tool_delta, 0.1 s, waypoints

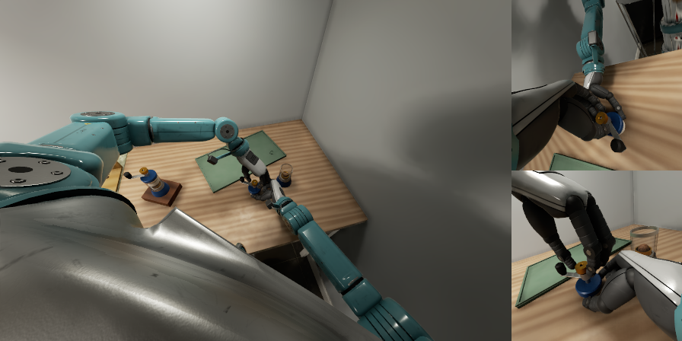R 2 589 335, -77 58 28, 35 0 94, 21, tips 15 21 124, 15 70 125, 6 45 63. L -4 530 336, -1 100 1, -90 -1 43, 29, tips 15 -25 125, 24 -68 125, 6 -69 125. Base. Head 30 54. Camera 605, 0 81 59, 100 0 0

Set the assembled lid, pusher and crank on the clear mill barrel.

R499500501500500500485t500518496i502482495m500500500 L500499500501500456501t500500500i500500500m500500501 B500500499 E496500
